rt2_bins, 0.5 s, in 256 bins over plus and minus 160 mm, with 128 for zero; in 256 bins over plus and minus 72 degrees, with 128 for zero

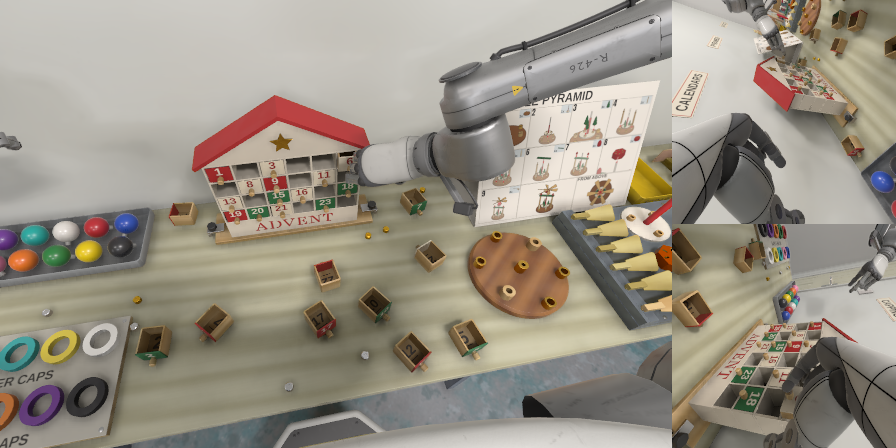R 565 -161 212, 70 -2 -72, 3 100 0, 34, tips 13 16 134, 16 85 135, 7 47 80, -11 43 71. L 589 427 342, 62 8 -78, -14 99 -1, 34, tips 13 -16 134, 16 -86 135, 7 -47 80, -11 -43 71. Base. Camera 128 -12 659, 59 -11 -80, -18 -98 0

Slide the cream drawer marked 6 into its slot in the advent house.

0 134 128 129 128 128 128 171 128 128 128 128 128 128 128 128 128 128 128 128 128 128 128 128 128 128 169 128 128 128 128 128 128 128 128 128 128 128 128 128 128 128
